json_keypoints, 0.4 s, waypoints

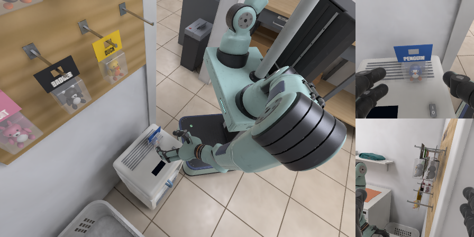R 377 -142 1424, 55 83 -7, 83 -55 8, 152, tips 0 -92 177, 15 90 178, -15 90 178. L 450 242 810, 56 -56 -61, -70 -71 0, 93, tips 0 58 176, 15 -57 178, -15 -57 178. Camera 540 574 1553, -17 -52 -84, -98 15 11
{"right": {"points": [310.5, -241.6, 1432.2, 305.2, -94.8, 1417.0, 448.6, -189.2, 1430.8], "thumb": [0.0, -91.8, 176.7], "index": [15.2, 90.1, 178.2], "middle": [-15.2, 90.1, 178.2]}, "left": {"points": [382.8, 309.0, 883.4, 410.3, 202.0, 809.9, 489.9, 282.3, 809.8], "thumb": [0.0, 58.5, 176.4], "index": [15.2, -57.1, 178.2], "middle": [-15.2, -57.2, 178.1]}}

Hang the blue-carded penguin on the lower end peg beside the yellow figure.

{"right": {"points": [311.0, -241.6, 1432.3, 305.6, -94.7, 1417.0, 449.1, -189.2, 1430.8]}, "left": {"points": [412.6, 279.3, 832.1, 443.3, 175.6, 758.5, 516.5, 249.6, 758.4], "thumb": [0.0, 51.3, 176.4], "index": [15.2, -51.9, 178.2], "middle": [-15.2, -52.0, 178.1]}}
